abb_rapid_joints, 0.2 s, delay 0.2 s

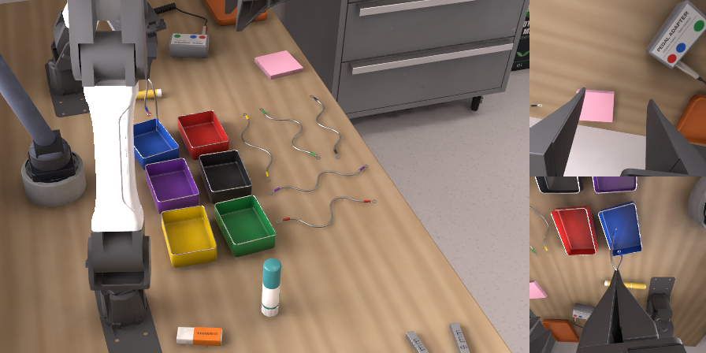R joints 75 25 63 85 92 -24, 175 49 168, 6 13 -99, -98 -16 -8, 0. L joints 0 28 72 82 88 0, 400 292 112, -4 -3 -100, 0 100 -3, 75. Camera -12 -1057 879, 26 72 -64, 95 -32 3
T_ROB_R: MoveAbsJ [75.2,24.8,62.8,84.6,91.6,-24.2], vmax, fine, tool0;
T_ROB_R: g_MoveTo 0.0;
T_ROB_L: MoveAbsJ [0.4,27.8,72.4,82.3,88.2,0.5], vmax, fine, tool0;
T_ROB_L: g_MoveTo 75.0;

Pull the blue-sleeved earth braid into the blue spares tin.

T_ROB_R: MoveAbsJ [75.3,28.1,67.9,82.2,91.6,-24.4], vmax, fine, tool0;
